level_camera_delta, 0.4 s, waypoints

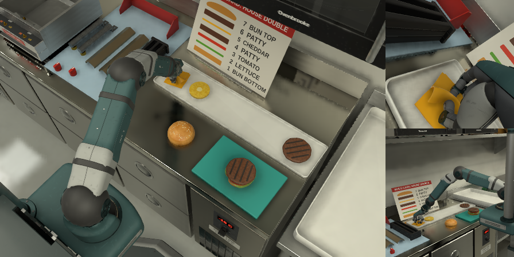R -107 1205 1032, 0 100 2, 28 -2 96, 0, tips 18 41 105, 19 57 106, 6 45 63. Base. Camera 1207, -3 84 55, 100 3 0

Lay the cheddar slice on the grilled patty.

R500480500500500500500t500505498i500495498m500500500 B500500501
